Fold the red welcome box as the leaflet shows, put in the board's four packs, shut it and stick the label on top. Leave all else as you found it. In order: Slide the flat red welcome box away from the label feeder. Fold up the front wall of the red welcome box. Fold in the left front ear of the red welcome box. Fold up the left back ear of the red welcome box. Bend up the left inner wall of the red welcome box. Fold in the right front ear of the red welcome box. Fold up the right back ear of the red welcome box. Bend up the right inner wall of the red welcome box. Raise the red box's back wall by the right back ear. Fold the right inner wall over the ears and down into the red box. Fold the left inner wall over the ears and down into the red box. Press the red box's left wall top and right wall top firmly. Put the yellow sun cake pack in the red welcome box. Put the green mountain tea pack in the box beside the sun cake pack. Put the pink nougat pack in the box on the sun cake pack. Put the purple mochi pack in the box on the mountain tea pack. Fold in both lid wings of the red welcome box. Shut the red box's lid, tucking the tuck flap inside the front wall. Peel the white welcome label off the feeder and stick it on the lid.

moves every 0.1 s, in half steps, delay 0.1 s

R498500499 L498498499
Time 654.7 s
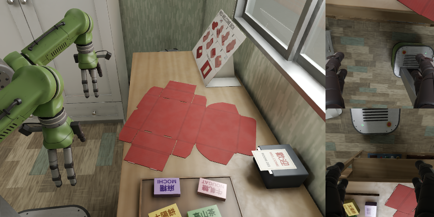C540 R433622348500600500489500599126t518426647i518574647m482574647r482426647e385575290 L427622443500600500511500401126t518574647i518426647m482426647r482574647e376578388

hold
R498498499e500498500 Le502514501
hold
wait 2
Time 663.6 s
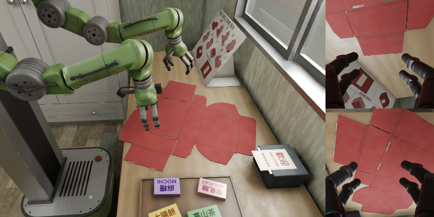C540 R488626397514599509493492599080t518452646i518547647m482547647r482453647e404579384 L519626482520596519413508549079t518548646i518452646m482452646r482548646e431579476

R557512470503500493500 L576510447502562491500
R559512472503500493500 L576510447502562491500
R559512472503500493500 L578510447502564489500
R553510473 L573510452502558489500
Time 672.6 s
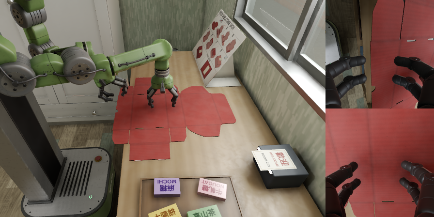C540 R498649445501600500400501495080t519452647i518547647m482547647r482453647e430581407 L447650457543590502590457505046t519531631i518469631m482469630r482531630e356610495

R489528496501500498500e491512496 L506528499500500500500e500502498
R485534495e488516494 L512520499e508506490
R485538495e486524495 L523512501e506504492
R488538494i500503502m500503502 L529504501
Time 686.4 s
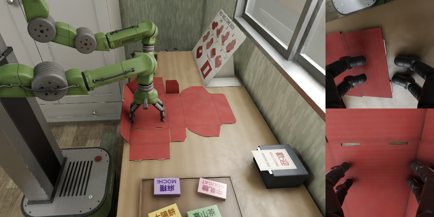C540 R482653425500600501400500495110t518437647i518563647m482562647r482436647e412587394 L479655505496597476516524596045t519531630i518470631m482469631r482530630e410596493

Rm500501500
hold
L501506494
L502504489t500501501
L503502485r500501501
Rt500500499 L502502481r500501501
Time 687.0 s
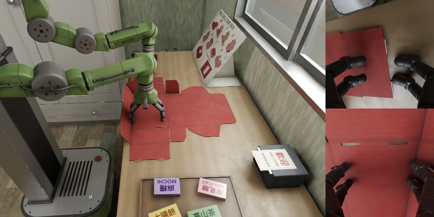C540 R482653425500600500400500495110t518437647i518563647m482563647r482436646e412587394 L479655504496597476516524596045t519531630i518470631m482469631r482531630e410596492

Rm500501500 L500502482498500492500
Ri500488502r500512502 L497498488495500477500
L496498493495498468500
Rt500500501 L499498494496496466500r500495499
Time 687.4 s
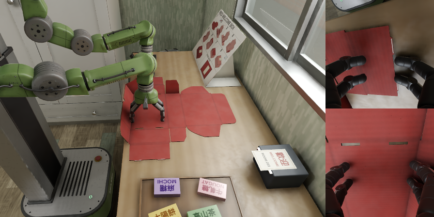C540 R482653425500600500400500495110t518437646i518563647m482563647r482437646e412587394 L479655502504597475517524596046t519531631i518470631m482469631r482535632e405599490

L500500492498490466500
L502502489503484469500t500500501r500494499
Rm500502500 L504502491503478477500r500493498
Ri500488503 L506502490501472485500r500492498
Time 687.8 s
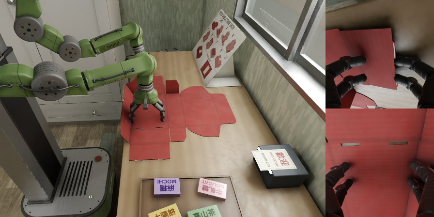C540 R482653425500600501400500495110t518437647i518563646m482562646r482437646e412587394 L480654501530593477515519597046t519531630i518470631m482469631r482535632e391604486

L510504489501466494500
Rr500512503 L510504489500464498500t499499500r500493498
L509504488498462499500i500499500
L509504488498462500500
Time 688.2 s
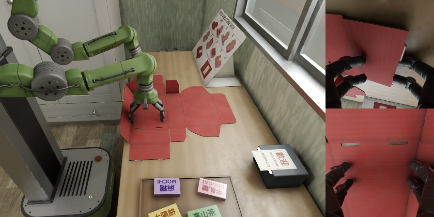C540 R482653425500600500400500495110t518437647i518563646m482562646r482437646e412587394 L481653501541591487493517598047t518532631i518470631m482469631r482532631e385605483

Rr500512503 L510496489499466502500t500498500r500493498
L507482494499474502500t500497499
L504464491497490505500
L502448481496510507500
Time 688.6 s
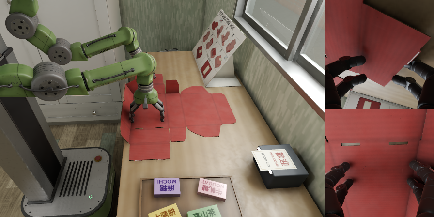C540 R482653425500600501400500495110t518437647i518563646m482563646r482437647e412587394 L483651501542591497470517594047t518532631i518469631m482469631r482530630e384605482

Rm500503500 L501440471493522512500
L501436461488524517500r500497500
L503436450487524524500t501498499r500498501
Rr500512502 L502440438487524526500r500499502
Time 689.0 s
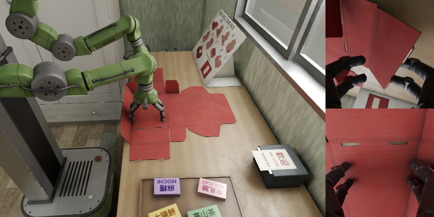C540 R482653425500600501400500495110t518437647i518563646m482563646r482437647e412587394 L483641496535593489477520595046t518531631i518469631m482469631r482528629e390600484

L503454425490522527500r500501502
Rt500500499 L505472417494522526500r500502502
L504490413495518522500r500502501
L504504411494514518500r500502501
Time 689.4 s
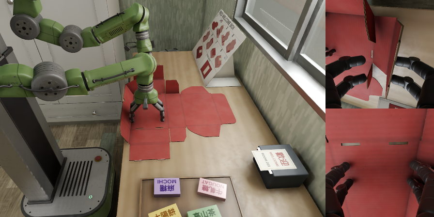C540 R482653425500600501400500495110t518437647i518563646m482563647r482437647e412587394 L482629480513597477491524597045t519530630i518469631m482469631r482528630e401590484

L504514413495508514500t501500500r500502500
Re487514497 L505522415r500502500e516510480
Ri500487503 L504512448500500502500t500500501
Rt500500501i500487504 L500484510t500501501
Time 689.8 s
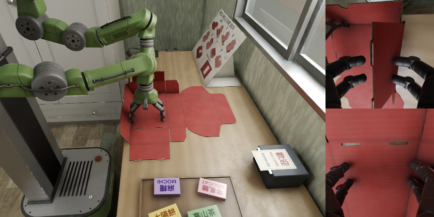C540 R482653425500600501400500495111t518437646i518564646m482563647r482437646e412587394 L482631461501597474495526597045t519530630i518469631m482469631r482530631e407588480

L500460551502500500500
Ri500486504 L498456562504500501500
Rm500501500 L498454562508500500500t499500500
Rm500498500 L500450560511500502500
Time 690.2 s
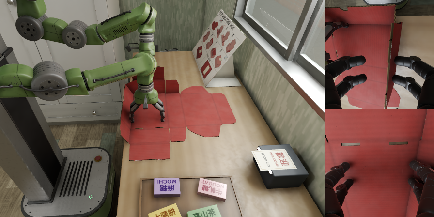C540 R482653425500600500400500495111t518437647i518563647m482565647r482437646e412587394 L482625468501597477495523597046t519531631i518469631m482469631r482531631e407584481

L500460543511500502500
L501482520
hold
hold
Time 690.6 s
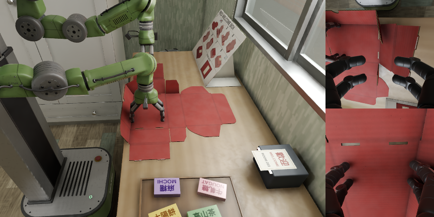C540 R482653425500600500400500495111t518437647i518563647m482564647r482437646e412587394 L482617477501598482495518598046t518531631i518469631m482469631r482531631e408579483

hold
R491526496t500505500i500491501m500494500r500509501 L503504485504514499500t500504505i500494507m500494507r500506507
R493512497t500511500i500488500m500489500r500513500 L504506472510528498500t500509511i500488514m500488514r500512514
R496496499t500512500m500488500 L503506469512534499500t500515514i500486514m500486514r500515514
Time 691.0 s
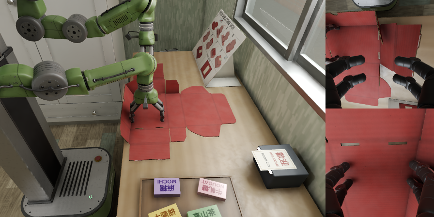C540 R482653425499600500400499495109t518438647i518562647m482561647r482437646e412587394 L482618476500599485502515599051t518533634i518466634m482466634r482534634e408579482

R500482498t500510500i500488500m500487500r500514501 L501504469512534497500t500518510i500484509m500483509r500517509
R502468500501500498500t500506500i500489500m500488498r500512499 L497504470512532497500t500518505i500483504m500483504r500517504
R497462497501500496500t500504500i500488495m500488493r500513493 L496504472512532497500t500517501i500484501m500484501r500516501
R493460489501500494500t500504500i500488492m500487488r500512490 L498506474510532498500t500512500m500489500
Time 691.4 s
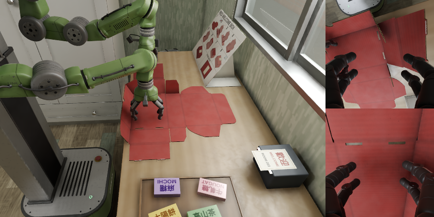C540 R482648425501600500400501495082t518450647i518548647m482546646r482454646e411586394 L482619469499600494527506596093t518554647i518445647m482445647r482555647e410580479

R490460482500500492500t500507499i500488486m500487486r500513486 L498510476508532498500i500494500
R486458477500502492500t500509495i500489488m500489490r500511490 L499512480504532499500r500502500e502508491
R481460472500500490500t500510492i500490492m500489495r500511494 L500514482501534498500e499506494
R476464469499500488500t500509488i500490496m500490498r500510497 L499518486501534498500e497508495
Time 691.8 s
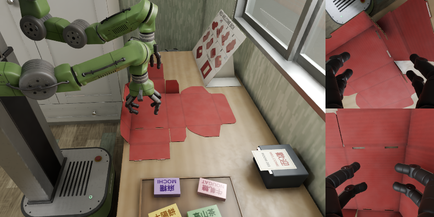C540 R480639420507600501400507496057t518459644i518532633m482530631r482470632e406583391 L483621465499600499551501586110t518563646i518437647m482437646r482563646e411582476

R472470468500500490500t500511488i500491499m500495500r500506499 L497522488500534500500e499508496
R466478471502500489500t500510492i500494500m500495500r500505500 L497520488500534500500e499506496
R463486472500500490500t500508496i500496500r500503500e470506486 L499520488500534498500e499508496
R456492471500500490500t500506499 L499520488500534498500
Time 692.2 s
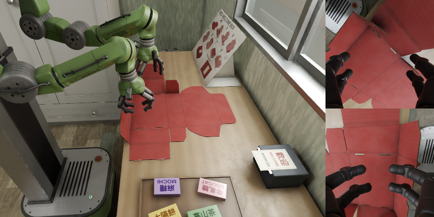C540 R474633413516599502401516495035t518471631i518522631m482522631r482478631e394582386 L483626462499600500572500570111t518563646i518437647m482437646r482563646e410583475

R450496473500500490500t500505500 L499520488500534500500
R448500473500500490500t500504500 L497520488500534500500
R450502473500500490500t500508497i500491496m500491496r500509496 L497520488500534500500
R450502473500500490500t500502500i500499500m500499500r500501500 L497520488500534498500
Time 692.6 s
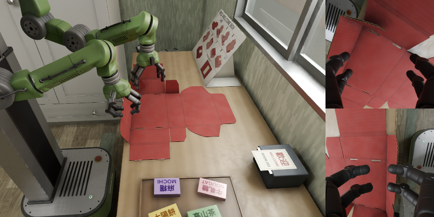C540 R464632407524597502403524495028t518477631i518521631m482521631r482479631e379584380 L483630459499600500587500548111t518563646i518437647m482437646r482563646e410586474

R449502475500500492500t500503499i500495498m500496498r500504498 L498520490500534498500
R449508477500500492500t500499502i500504502m500504502r500496502 L496522491500534500500
R451514483500500490500t500499501i500503501 L496522491500534500500
R452524489499500488500 L496524491500532500500
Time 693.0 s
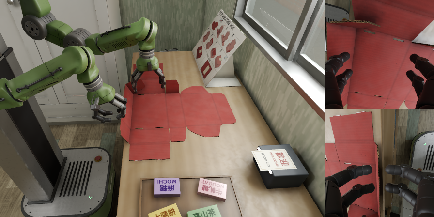C540 R454633402530595502405530495021t518481630i518517629m482517629r482483629e365589375 L482634457500600500596500527111t518563646i518437647m482437646r482563646e410590474

R455528494502500489500 L494530493500528500500
R473518498501500494500m500501500 L495552495500520500500
L498568499498510499500
R500500500 L498548500
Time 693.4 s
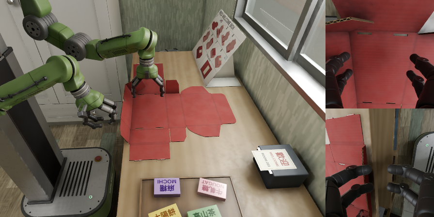C540 R446637400538593502408538495025t518479631i518520631m482520631r482480631e353592368 L482645455499600500600501505111t518563646i518437647m482437646r482563646e409595473

hold
L498500500
hold
hold
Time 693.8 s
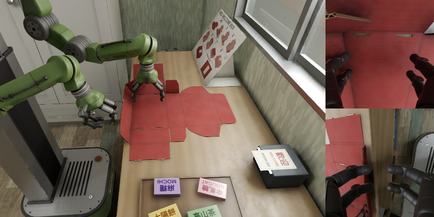C540 R446637400537593502407537495025t518479631i518520631m482520631r482480631e353592368 L482649455500600500600500505111t518563646i518437647m482437646r482563646e408598474

hold
L498498500
L496496501
hold
hold
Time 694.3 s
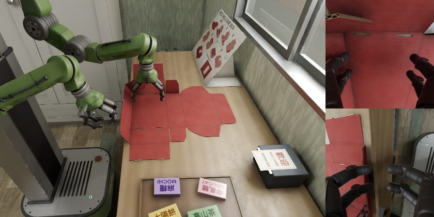C540 R446637400537593502407537495025t518479631i518520631m482520631r482480631e353592368 L482648455500600500600500505111t518563646i518437647m482437646r482563646e408598474

hold
R495532497 L496514501
R496564493 L494528501
R506564492 L492530502502500500500
R519548495 L490528502
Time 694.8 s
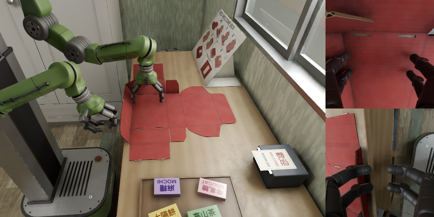C540 R446644399537593502407537495025t518479631i518520631m482520631r482480631e352594368 L481651455500600500600500505111t518563646i518437647m482437646r482563646e407599474

R541526499 L487530505
R558508503 L483540506
R562500510 L485542506
R556500520500500502500r500498500 Lm500499501
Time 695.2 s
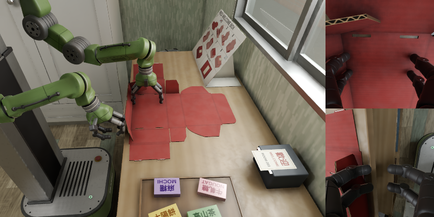C540 R454651399538593502407538495025t518479631i518520631m482520631r482481630e358598373 L481653455500600500600500505110t518564646i518437646m482438646r482564646e407599474

R541498536499500504500
R522498550499500506500 Li500500501r500498502
R506496562499500506500r500498501 Lt501499501
R496494569498500509500r500498501 Lt501498501
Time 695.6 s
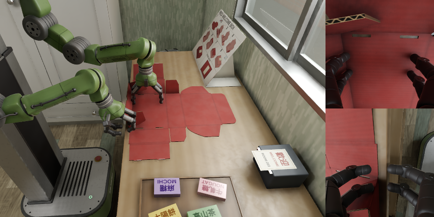C540 R462651405536593502407536496025t518479631i518520631m482520631r482480630e369601376 L481653455500600500600500505111t518564646i518437646m482438646r482564646e407600474

R492480553498500511500e540518511 L485542506e480514503
R495460530501500512500 Lm500498501r500497501e482514502
R499442502501500512500r500501499
R502432483499502515500r500502499
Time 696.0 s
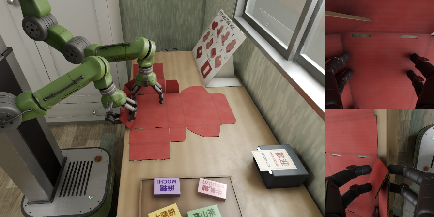C540 R461646416529596502404529496025t518479631i518520631m482520631r482477631e378603378 L481652455500600499600500505111t519564647i518437646m482438646r482564647e407599474

R509440477501510514500
R521456477501518512500 Li500501501
R533474476500526510500 Lt500498500
R542488476502532510500 Lr500497501
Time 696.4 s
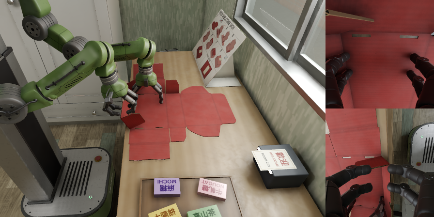C540 R461635412521598501402521501026t518479631i518521631m482521631r482479630e384598382 L481652455500600499600500505111t519563647i518437646m482437647r482564647e407599474

R545494475502534510500
R546496477502534508500
R546498477502536508500 Lt500498500
R546498477504536507500 Lr500497501
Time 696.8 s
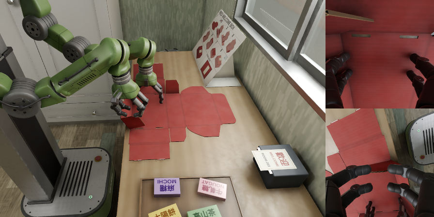C540 R471632406513599499405513528026t518479631i518521631m482521631r482479630e394596385 L481652455500600499600500505111t519563646i518437646m482437647r482563646e407599474

R544496477504536507500 Lm500498500
R544496477504534507500
R544498479504534507500 Lr500496501
R545502481504536507500 Lr500496502
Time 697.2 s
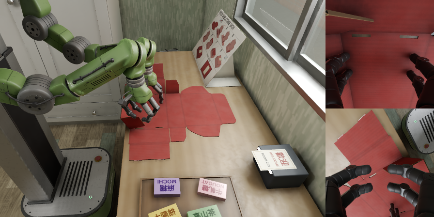C540 R481631401506600499416506553026t518479631i518521631m482521631r482479630e406593387 L481653455500600499600500505110t519563646i518436646m482437647r482563646e407599474

R543506484504536507500 Lt500498501
R544508486506534507500 Li500502502
R542512488507534504500
R541518490507534504500
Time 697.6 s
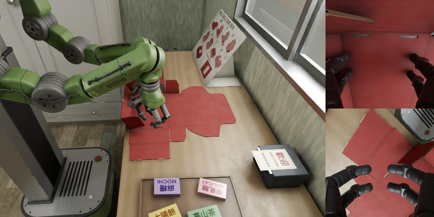C540 R490632397500600502433498574026t518479631i518521631m482521631r482479630e417592386 L481652455500600499600500505110t519562647i518436646m482437647r482563647e407599474

R540522495507534504500 Lt500499500
R540524497509536504500
R541524499509534504500 Li500503501
R541526499509534502500
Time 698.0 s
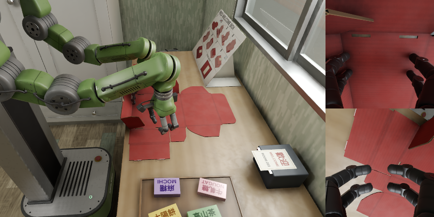C540 R499637395497600509456491589026t518479631i518521631m482521631r482479630e426593385 L481652455500600500600500505109t519562647i518436647m482437647r482563647e407599474

R541526499511536502500 Lt500501500
R539528499511534502500
R537530500509532502500
R531534501507528503500
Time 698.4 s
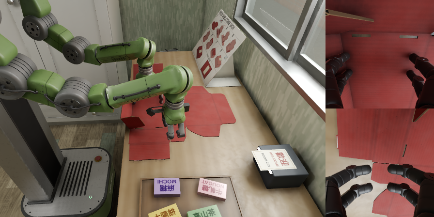C540 R508643395498599517481483597026t518479631i518521631m482521631r482479630e434594383 L481652455500600499600500505110t519562647i518436646m482437647r482563647e407599474

R519542502504518501500 Lr500495501
R509550502502508500500 Lm500497500
R502546501 Lt500501500
R500534502 Li500504502
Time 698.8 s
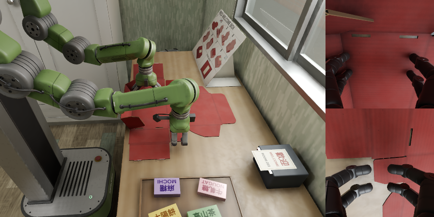C540 R512652395498598521495479598026t518479631i518521631m482521631r482479630e437596382 L481652455500600499600500505110t519562647i518436646m482437646r482563646e407599474

R499518502 Lm500498501
R500506502
hold
Lt500502500r500495502
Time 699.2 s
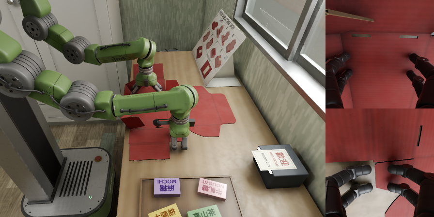C540 R512656395499598521495479598025t518480630i518521631m482521631r482479630e436597382 L481652455500600499600500505110t519562647i518437647m482437647r482563646e407599474

Li500504501
R500502508 Lm500497500
R501500512
R502500516
R502498516
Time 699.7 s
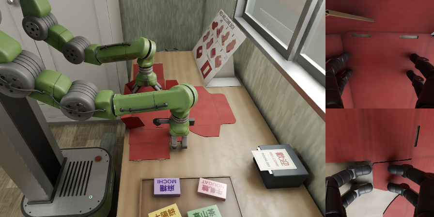C540 R512656396499598521495479598025t518480631i518521631m482521631r482479630e436597383 L481652455500600499600500505110t519563647i518437647m482437647r482564647e407599474

R501490512
R500480510
R499466515t500503499r500503499 Lr500494501
R499458521t500504499 Li500505501
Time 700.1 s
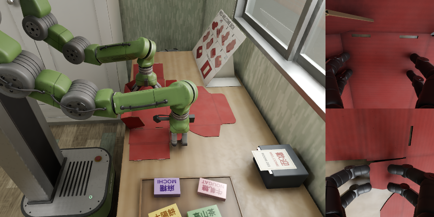C540 R512653398499598521495479598028t518477632i518521631m482521631r482477631e436596383 L481652455500600499600500505111t519564647i518436646m482437647r482563647e407599474

R500454533t500505498r500504499
R498454546r500505499 Lm500497500
R497460558t500506498 Lt500500499r500494502
R497472566t500506499r500505499 Lt500499500
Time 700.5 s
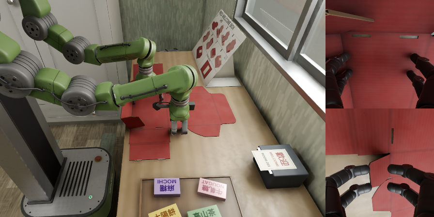C540 R512644402500598520495480598028t518477631i518521631m482521631r482478631e437594385 L481652455500600499600500505111t519564647i518437646m482437647r482564646e407599474

R496490571
R496502571t500502501 Lr500493502
R497514566r500498503 Li500505502
R496526563t500498503r500496503 Lt500499500m500496500
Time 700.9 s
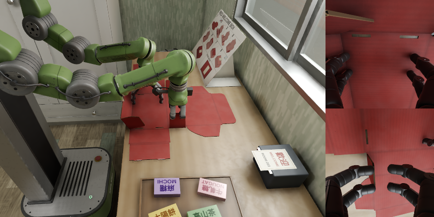C540 R512639418499598520495480598020t518484628i518521631m482521631r482485628e438592391 L481653456500600499600500505111t519564646i518437646m482437647r482564646e407599474

R497538556t500496503r500495504 Lr500493502
R499542549t500496502r500496501
R498550537r500498500
R500548525 Li500506502
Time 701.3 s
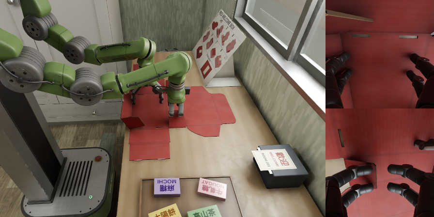C540 R511646428499598520495480598024t518481631i518521631m482521631r482481631e438593396 L481653456500600499600500505111t519563646i518436646m482437647r482563646e407599474

R500510508t500499500 Lt500499501
R500464492
R501446479 Li500507503r500493503
R501450471 Li500507502
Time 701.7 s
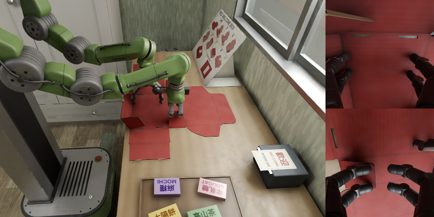C540 R511646430499598521495479598025t518480631i518521631m482521631r482480631e438594397 L481652456500600499600500505111t519563647i518436646m482437647r482563647e407599474

R504454464 Li500507502m500497500
R503460462
R501476477 Li500507502r500493502
hold
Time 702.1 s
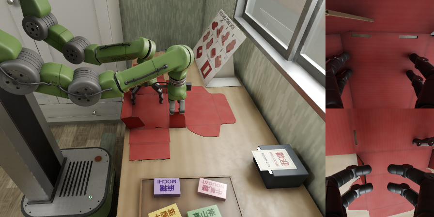C540 R511637422500598521495479598025t518480631i518521631m482521631r482480631e438592394 L481652455501600499600500505110t519563647i518436646m482437647r482563647e406599474

Li500508502
R502502501 Lt499500499
Lr500493501
hold
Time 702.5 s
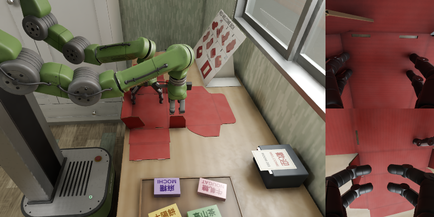C540 R511636422499598521495479598025t518480631i518521631m482521631r482480631e438591393 L481652455500600499600500505110t518563647i518436646m482437647r482563647e406599474

R499500494t500497500i500502500m500502500r500497500 Lt501500500
R490496459t500492500i500508500m500508500r500492500
R480492423t500489501i500510500m500510500r500490500 Li500509502r500493502
R471494410502498500500t500492501
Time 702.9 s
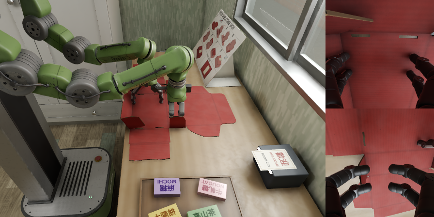C540 R510636415499598521495479598034t518475631i518524631m482524631r482476631e437592392 L481653456500600499600500505111t518563646i518436646m482437647r482563646e407599474

R465504412502494501500 Lm500498499
R458516417500492502500t500499500
R449524422500490502500t500500499
R445530424502488501500 Lt500500501i500509503m500497500
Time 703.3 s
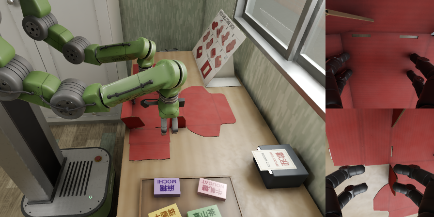C540 R501637396498597522491478597046t518469632i518531631m482531631r482469631e429596383 L481653455500600499600500505111t519563646i518436646m482437646r482564646e407599474

R444534427502486501500
R447540430500484502500
R450544438500482502500 Li500509503
R465548457500486500500 Lt499499500i500509503
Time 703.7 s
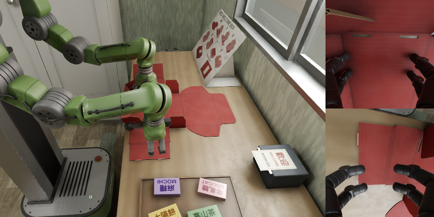C540 R490644382496597524482476595046t518469631i518531631m482531631r482469631e419600378 L481652455500600500600500505111t519563647i518437646m482437646r482564646e407599474

R481548480498492500500 Lr500492502
R492542494 Lr500491503
R500532500
R502518501 Lt500499500m500497501
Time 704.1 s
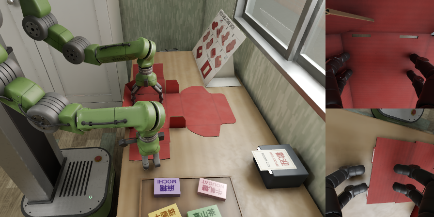C540 R485655375494597524475475594046t518469631i518531631m482531631r482469631e414603376 L481652455500600500600500505110t518563647i518437646m482437646r482564646e407599474

hold
Li500509503m500499500
Rr500499500 Lm500499500
R501502504 Lm500500499r500490502
R502502510 Lt500501500
